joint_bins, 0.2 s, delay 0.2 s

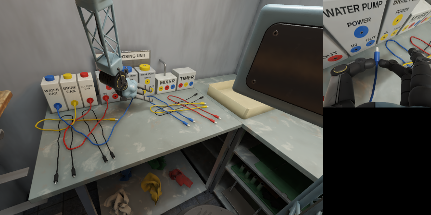R joints -27 80 -19 91 94 -28 66, 786 -33 879, 40 -61 -69, -76 -64 12, 7, tips 0 -17 158, 30 93 177, 0 13 161, -30 102 174. Torso joints 804. Camera 119 391 1332, 59 -58 -56, -67 -74 7

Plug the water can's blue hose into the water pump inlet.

134 125 131 135 71 129 160 0 128 127 129 128 128 128 128 129 130 128 125 130 128
